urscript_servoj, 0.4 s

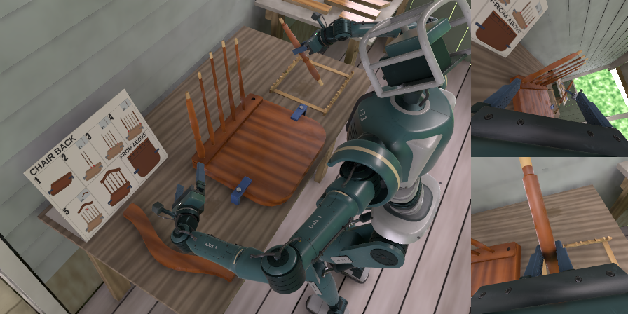R joints 54 83 -57 119 55 -51 44, 511 -374 941, 74 4 -68, 4 -100 -1, 24. L joints 68 83 -92 85 11 56 -61, 490 371 946, 55 -83 -8, -44 -37 82, 110. Torso joints 332. Base. Camera -8 919 1951, 33 -53 -78, -84 -54 1
servoj([0.9464, 1.4555, -0.9970, 2.0756, 0.9673, -0.8838, 0.7594]) # right
rq_move(199) # right
servoj([1.1870, 1.4535, -1.6093, 1.4891, 0.1914, 0.9714, -1.0614]) # left
rq_move(0) # left
set_torso([0.332])
set_base([0.000, 0.000, 0.0000])

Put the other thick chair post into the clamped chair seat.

servoj([0.9559, 1.2888, -1.0531, 2.2072, 0.4260, -0.9122, 1.1647]) # right
rq_move(254) # right
set_base([0.000, 0.000, 0.0001])
